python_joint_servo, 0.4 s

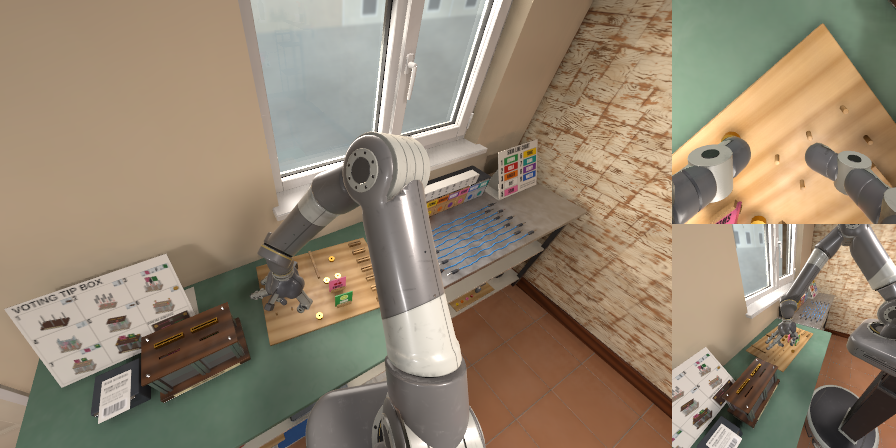R joints 0 41 33 117 -51 39 -6, 481 224 160, 1 0 -100, 53 85 1, 40, tips 0 -37 176, 30 124 157, 0 26 177, -30 123 158. Torso joints 870. Base. Camera 21 143 963, 71 -11 -70, -16 -99 0
arm.servo_j([0.004, 0.717, 0.584, 2.036, -0.886, 0.684, -0.110])
arm.gripper.move(0.040)
arm.move_thumb(0.000, -0.037, 0.176)
arm.move_index(0.030, 0.124, 0.157)
arm.move_middle(0.000, 0.026, 0.177)
arm.move_ring(-0.030, 0.123, 0.158)
torso.move(0.870)
base.move(0.000, 0.000, 0.000)

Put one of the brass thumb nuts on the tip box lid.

arm.servo_j([0.094, 0.777, 0.547, 2.071, -0.980, 0.599, -0.205])
arm.gripper.move(0.026)
arm.move_thumb(0.000, -0.030, 0.175)
arm.move_index(0.030, 0.123, 0.158)
arm.move_middle(0.000, 0.023, 0.176)
torso.move(0.871)
